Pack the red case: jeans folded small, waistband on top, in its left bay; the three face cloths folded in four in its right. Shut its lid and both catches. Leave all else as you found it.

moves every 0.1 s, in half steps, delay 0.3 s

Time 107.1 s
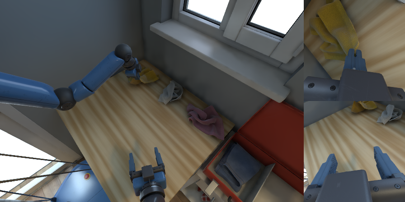C553 R492636292480541589598500522080e429637230 L478648405521592532485535408003e405622342

L482428473522522488500
L482426473522522488500
L481424471524522489500
L480422468525520490500
L483418465527520492500
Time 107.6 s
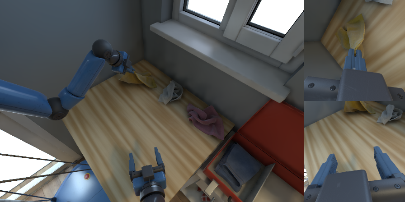C553 R492636292480541589598500522080e429637230 L473628398540581542471555422003e397628335

L485418461526520493500
L486418460526518493500
L487418458526520493500
L488418456526518493500
L490420453525514490500
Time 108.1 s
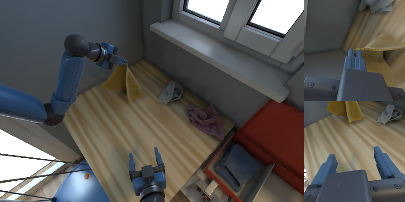C553 R492636292480541589598500522080e429637230 L468606388555565552464575444003e394630331

L491426456523510491500
L494442462518506495500
L499460476512504496500
L502480489507502497500
hold
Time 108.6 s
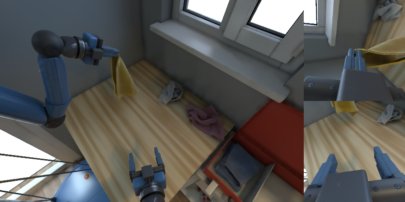C553 R492636292480541589598500522080e429637230 L465586376566549557464587467003e397630328

hold
hold
hold
hold
hold
